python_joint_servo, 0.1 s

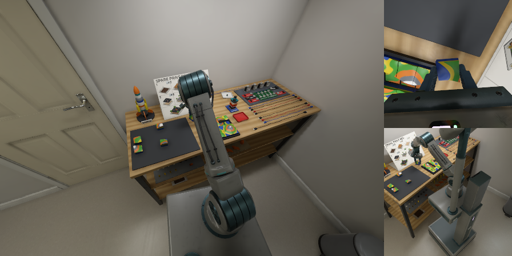R joints -13 48 -20 84 19 51 46, 653 -2 69, 0 -1 -100, 85 52 0, 44. Torso joints 566. Base. Camera 0 135 714, 64 -13 -75, -19 -98 0
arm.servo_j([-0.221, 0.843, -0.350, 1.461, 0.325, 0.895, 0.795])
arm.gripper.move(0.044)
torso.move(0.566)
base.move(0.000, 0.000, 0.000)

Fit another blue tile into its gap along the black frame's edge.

arm.servo_j([-0.058, 0.793, -0.270, 1.503, 0.249, 0.886, 0.414])
arm.gripper.move(0.034)
